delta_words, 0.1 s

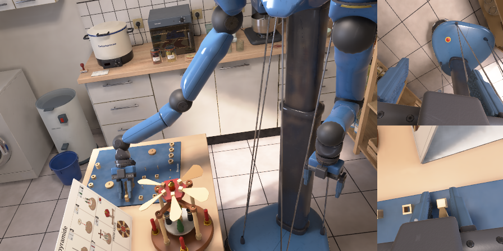R -404 965 916, 0 77 -64, -100 0 1, 30. L 339 833 746, 0 100 0, -76 0 65, 94. Base. Camera 1008, -8 57 82, 99 14 0

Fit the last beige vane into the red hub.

R right 0 close 30 L right 0
